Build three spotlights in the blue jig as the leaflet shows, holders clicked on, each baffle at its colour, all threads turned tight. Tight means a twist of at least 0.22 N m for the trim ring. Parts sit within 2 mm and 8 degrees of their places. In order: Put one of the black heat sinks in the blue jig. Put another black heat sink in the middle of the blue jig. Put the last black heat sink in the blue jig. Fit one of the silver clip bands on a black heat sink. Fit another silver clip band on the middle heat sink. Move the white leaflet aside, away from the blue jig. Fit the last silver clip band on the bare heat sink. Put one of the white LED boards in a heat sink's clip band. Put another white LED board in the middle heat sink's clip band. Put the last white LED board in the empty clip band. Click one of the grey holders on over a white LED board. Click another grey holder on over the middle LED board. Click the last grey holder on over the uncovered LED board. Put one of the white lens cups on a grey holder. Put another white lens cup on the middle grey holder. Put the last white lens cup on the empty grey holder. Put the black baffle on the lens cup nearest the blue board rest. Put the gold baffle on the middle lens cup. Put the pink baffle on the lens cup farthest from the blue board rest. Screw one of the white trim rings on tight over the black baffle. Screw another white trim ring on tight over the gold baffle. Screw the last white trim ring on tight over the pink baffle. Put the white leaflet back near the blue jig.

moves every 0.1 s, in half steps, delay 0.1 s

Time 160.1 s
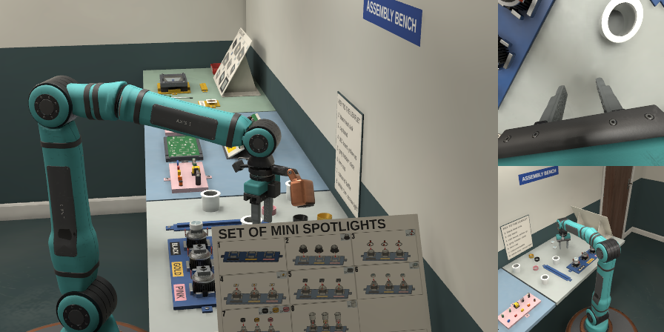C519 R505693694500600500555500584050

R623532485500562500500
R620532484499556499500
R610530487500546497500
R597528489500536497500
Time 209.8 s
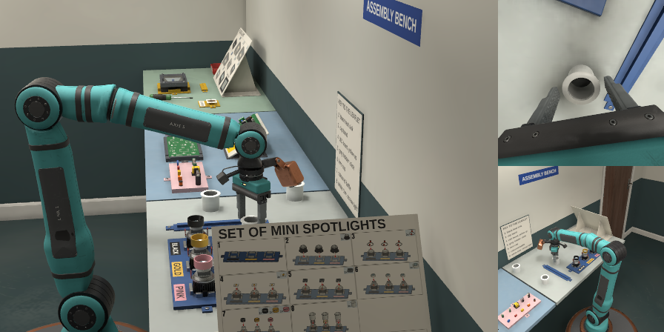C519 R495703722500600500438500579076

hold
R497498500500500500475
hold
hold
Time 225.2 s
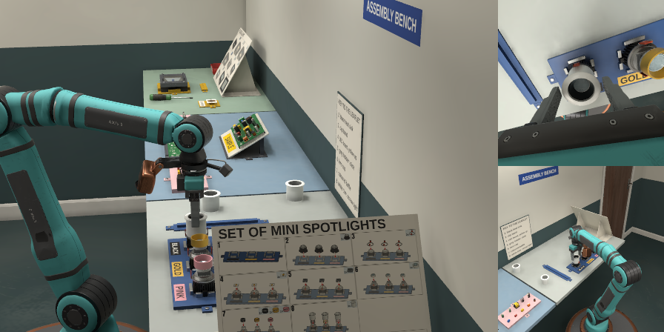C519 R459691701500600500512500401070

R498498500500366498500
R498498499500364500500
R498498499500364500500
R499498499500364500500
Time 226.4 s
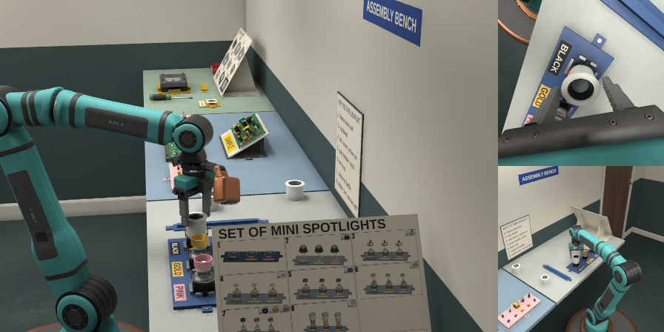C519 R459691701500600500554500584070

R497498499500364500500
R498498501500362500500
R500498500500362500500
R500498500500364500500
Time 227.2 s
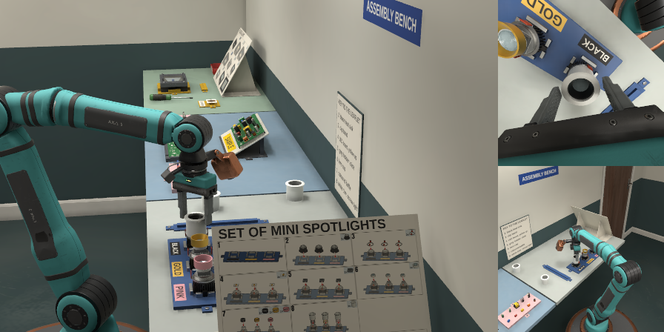C519 R459691701500600500412500547070

R497498499500364500500
R498500500500364502500
R498500500500362500500
R498498500500362500500
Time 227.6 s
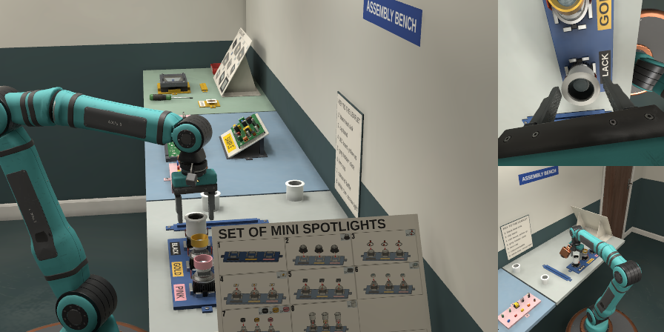C519 R459691701500600500410500457070

R498498499500370500500
R498498499499410502500
R500500500498454501481
hold
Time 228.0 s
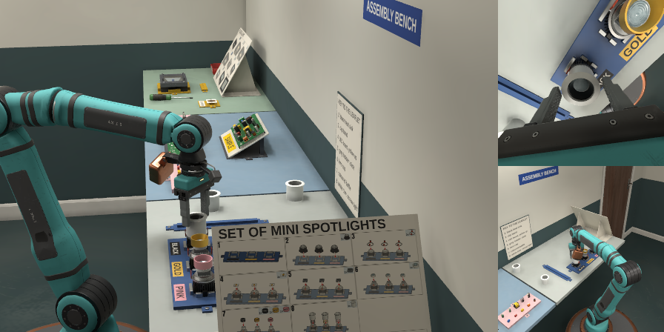C519 R459691700500600500448500415070

R498502501500504500500
R497502499500546500500
R497502499500590500500
R497502499500624500500
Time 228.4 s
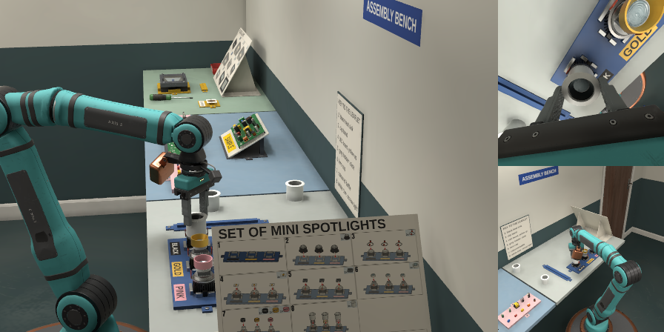C519 R459691701500600500433500426058

R499502499500636500500
R498502499501638498500
R498500499501638498500
R498500500500638498500
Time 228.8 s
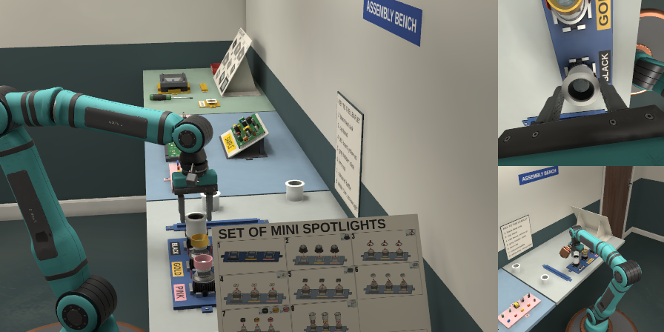C519 R459691700500600500401500488058

R498500500500638500500
R498500500500638500500
R497500499500638500500
R497500500500638497500
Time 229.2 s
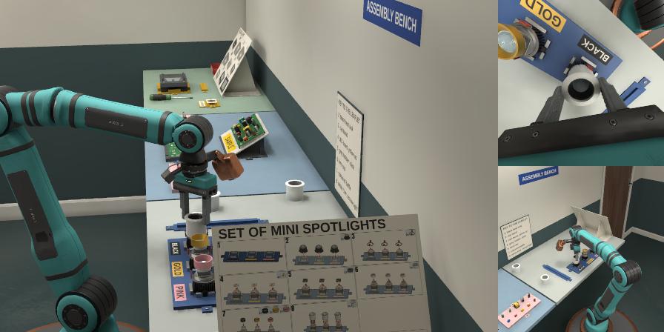C519 R459691700499600500425500566058

R499500499500636497500
R498500499500636500500
R498500499500636500500
R498500500500638500500
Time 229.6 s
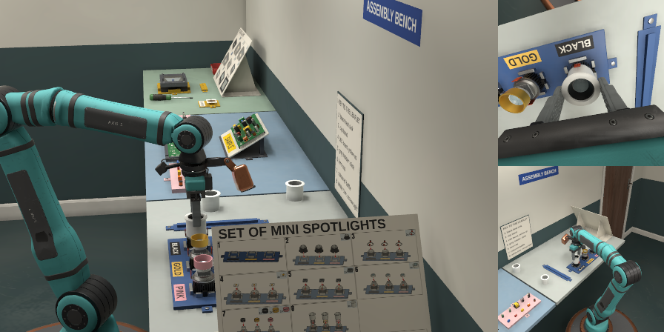C519 R459691700500600501497499600058

R498500500498638500500
R498500501498638501500
R498500501500636500500
R497500500500636500500
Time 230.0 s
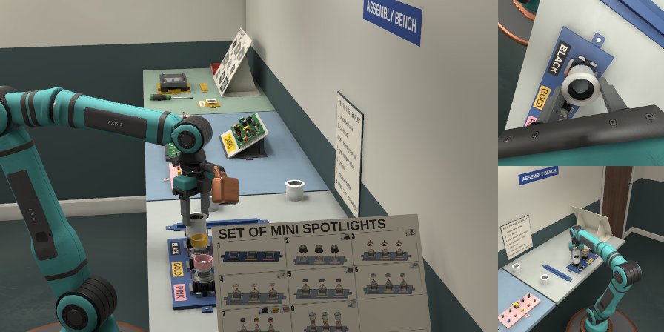C519 R459691700500600500579500562058

R498500499500636500500
R498500499501636503500
R498500500501638502500
R498500500500638502500
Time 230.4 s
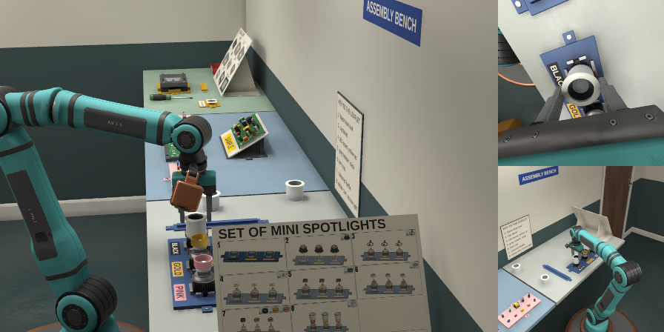C519 R459691700501600500600500494058

R498498500500638500500
R498498501500636500500
R500498500501636502500
R499498499501636501500
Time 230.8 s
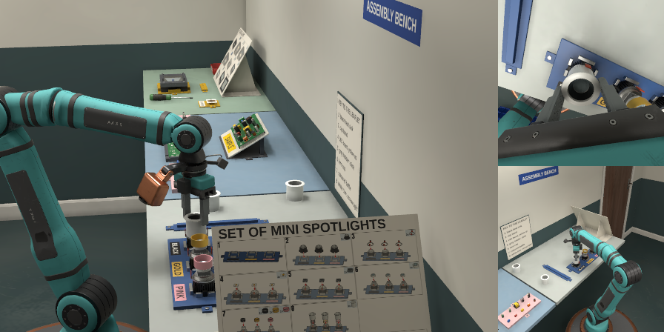C519 R459691701500600499555499416058

R498498499502630501500
R498498499501592498500
hold
hold
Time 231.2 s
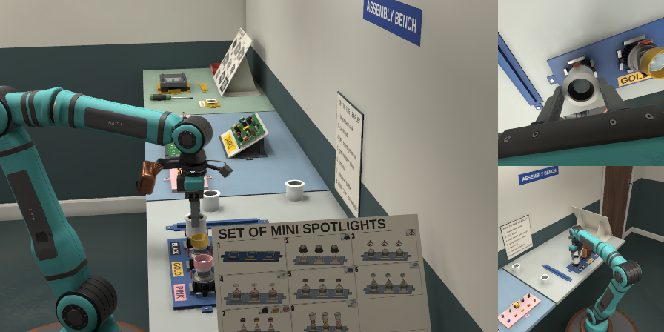C519 R459691700500600500500500400058

hold
hold
R498498500500500500512
hold
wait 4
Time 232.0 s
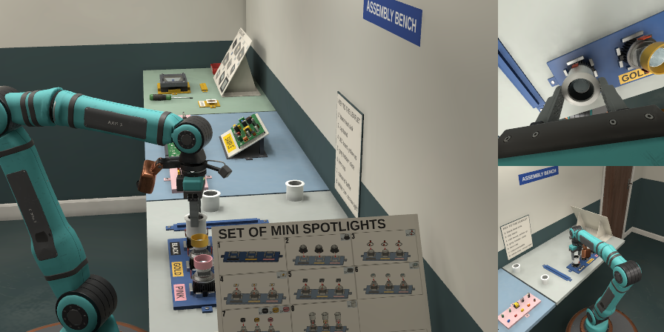C519 R459691700500600500497500400061

hold
hold
R498498500502494500500
R498498500500460500500
R498498500500420500500
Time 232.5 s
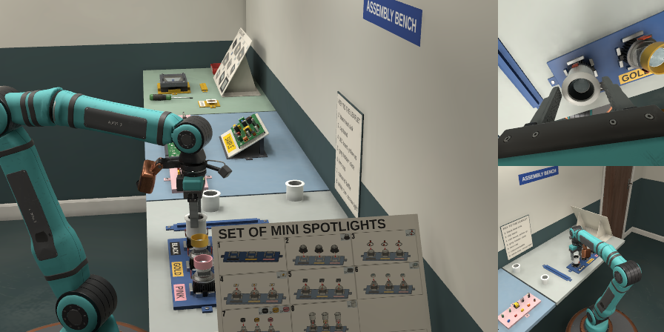C519 R459691701500600500500500400070

R498498500500390500500
R498498500500378500500
R498498499500376500500
R498498499500376500500
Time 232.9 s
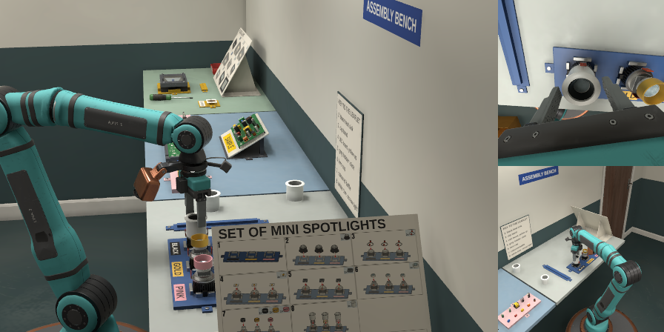C519 R459691701500600500551500414070

R499498499499376499500
R499498498499376498500
R498498501499376498500
R498498501500376500500
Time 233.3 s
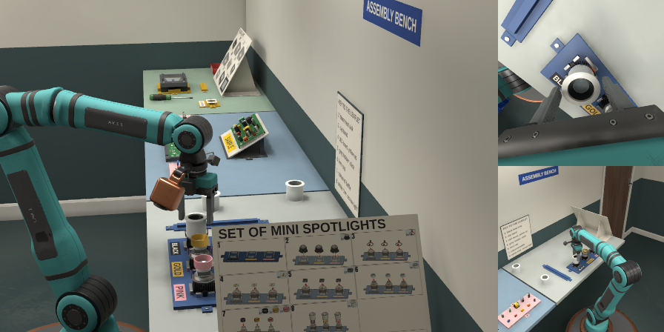C519 R459691700500600500598500482070

R498498500500376500500
R498498498500376500500
R498498499501376498500
R498498499499376497500
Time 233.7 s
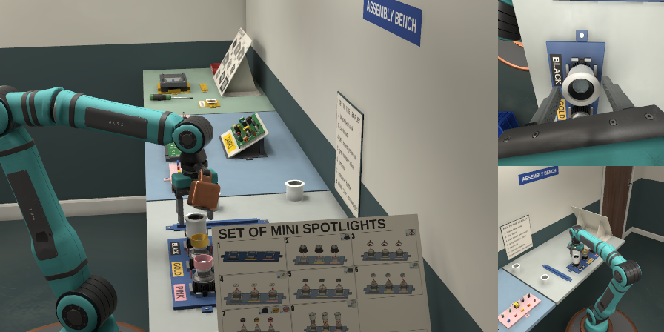C519 R459691700499600500584501554070

R498498499500376497500
R497498500500384500500
R498500501500418500500
hold
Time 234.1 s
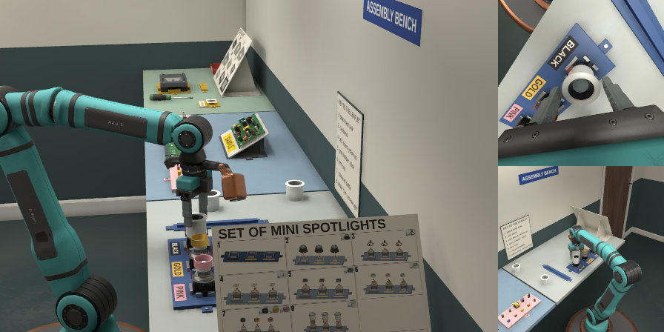C519 R459691700500600500535500594070

hold
R498498498
hold
R498498498500500500481
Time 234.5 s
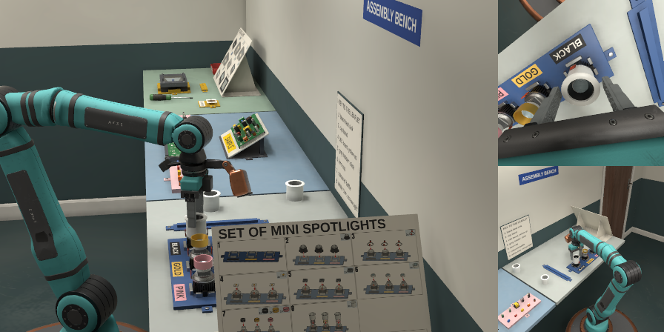C519 R459691700500600500517500599070

hold
R500500500
hold
R500500500502506500500
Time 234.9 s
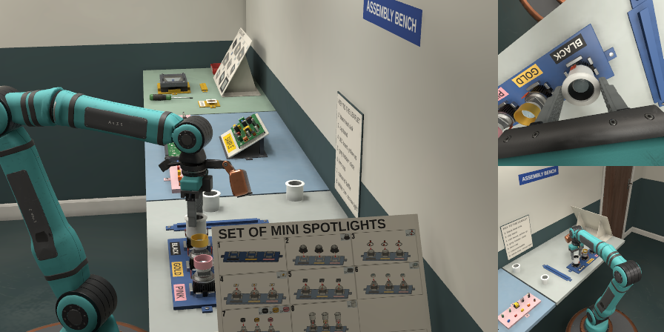C519 R459691700500600500517500599059

R498500500502544500500
R498500500500586500500
R498500500500616500500
R500500500500626500500
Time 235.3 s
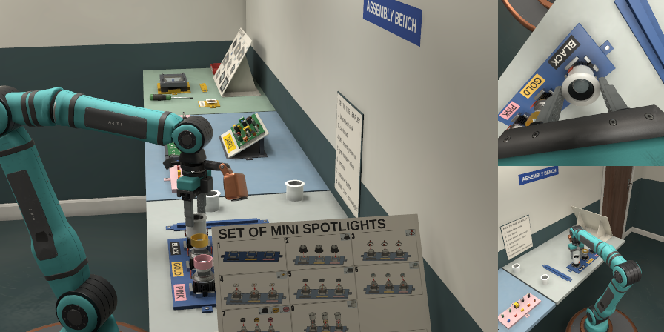C519 R459691700500600500555500584059

R500500500500630500500
R500500500500630500500
R498500499500630500500
R498500499500630500500
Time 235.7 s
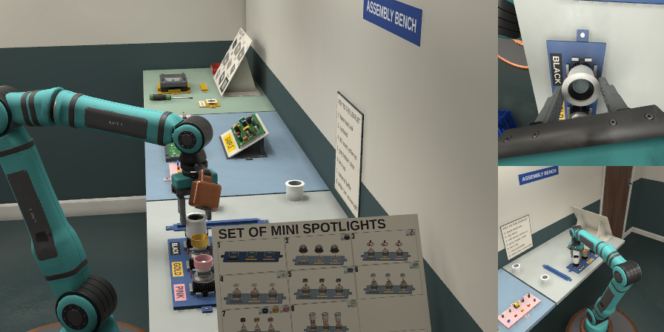C519 R459691701500600500595500530059

R498500500500630500500
R498500500500626500500
R498500500500606500500
R499500498500582500500
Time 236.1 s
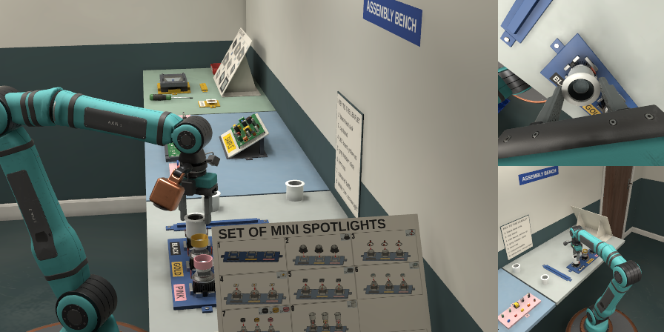C519 R459691701500600500589500455059

R499500498500564500500
R499500498501558502500
R499498499500556500500
R499498499500552500500
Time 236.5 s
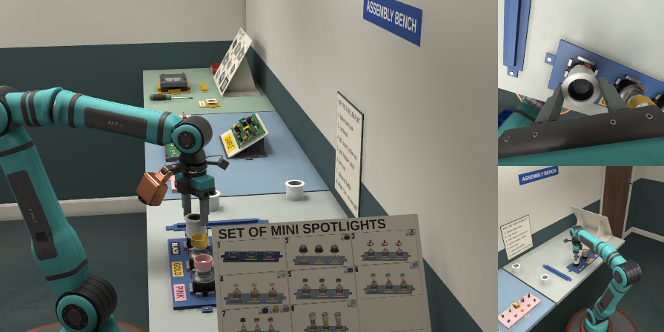C519 R459691700500600500561500421059

R498498499500538500500
hold
hold
hold
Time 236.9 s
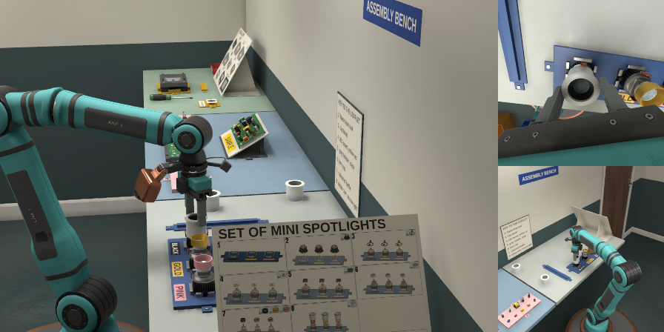C519 R459691700500600500548500412059

hold
R497498501500510500500
R497498501500516500500
R497498501500516500500
hold
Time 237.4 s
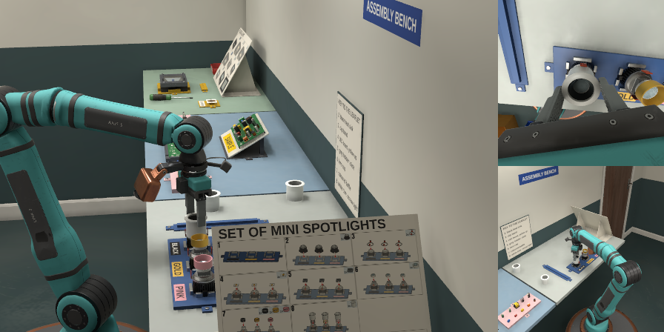C519 R459691700500600500545500410059

R498498499500504500504
hold
hold
hold
hold
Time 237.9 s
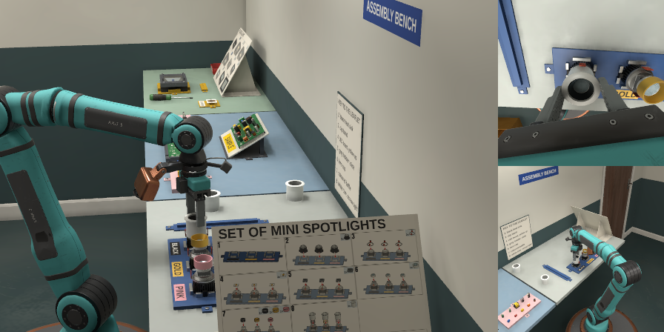C519 R459691700500600500541500409058

R498498499500500500512
hold
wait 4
R497482501
R498466504500498500500
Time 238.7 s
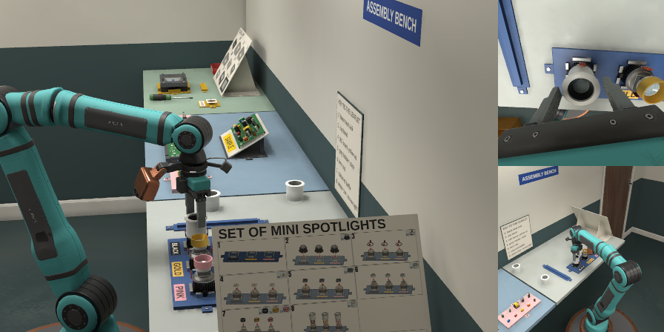C519 R459691700500600500541500409070

R500452524500490500500
R503450547500478500500
R506464582500454500500
R508482603500432500506
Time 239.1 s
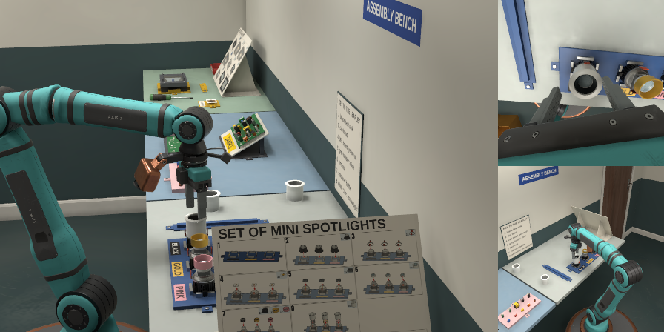C519 R459684705500600500548500412070

R507500612500418500500
R506510610503410500500
R507516605503408500500
R506518599503408500500
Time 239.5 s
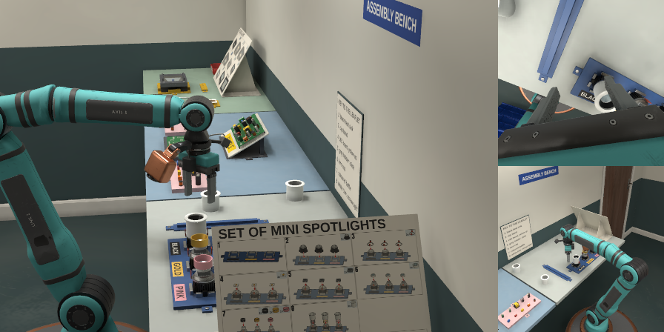C519 R461683722500600499579500439076

R507518597502408499500
R506520595502408499500
R505520596502406500500
R506522598502406500500
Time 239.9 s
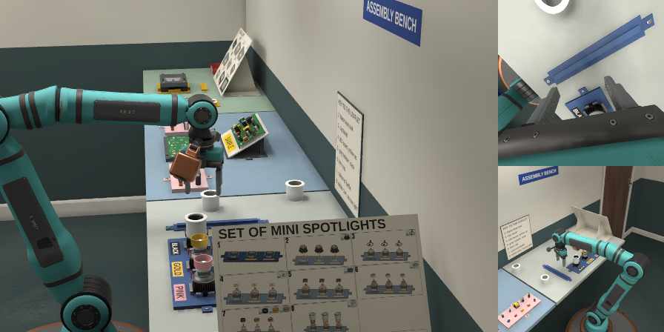C519 R462687739500600499599500490076

R506524604502408500500
R507526611502410500500
R507526609502420501500
R507526601503434499500
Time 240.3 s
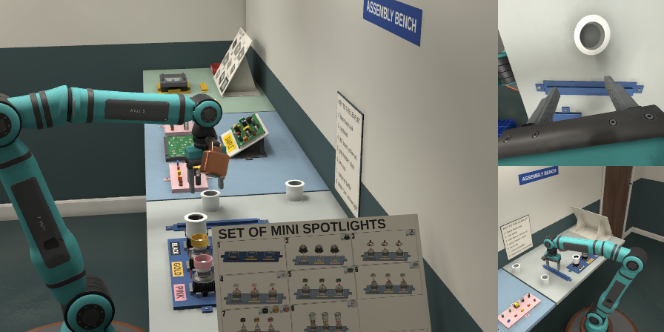C519 R463691756500600499590501544076

R506520580503458499500
R504516557503478500500
R500508533
hold
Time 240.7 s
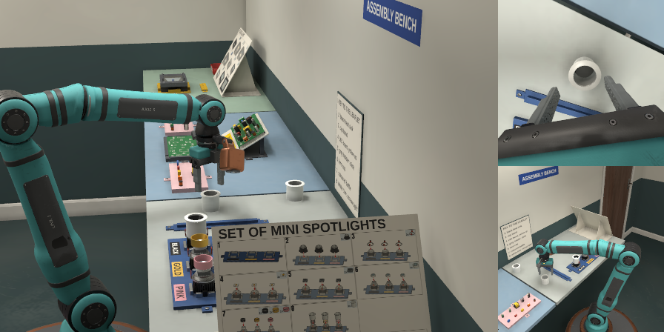C519 R465695771500600499573501569076

hold
hold
hold
R499510499
R499520499
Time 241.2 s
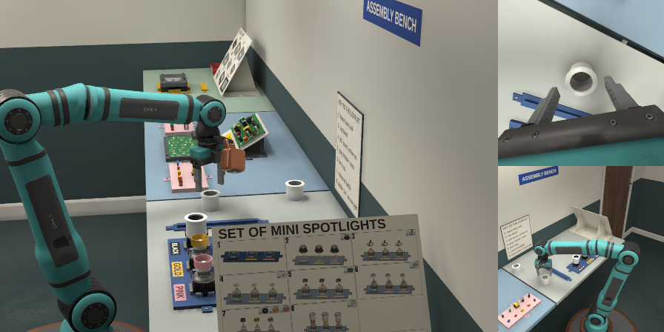C519 R465695773500600500572500569076

R499530499
R500532500
R499528499
R499520499
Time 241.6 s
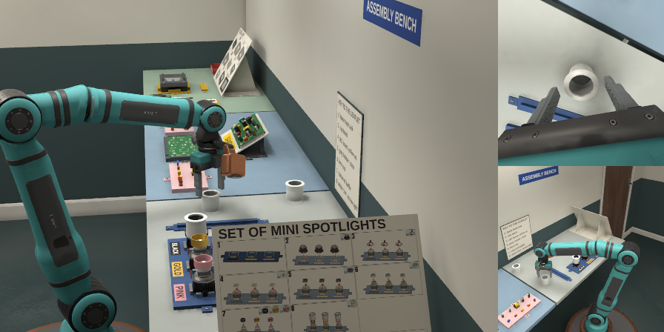C519 R465701773500600500572500569076

R499512499
hold
hold
R497498500
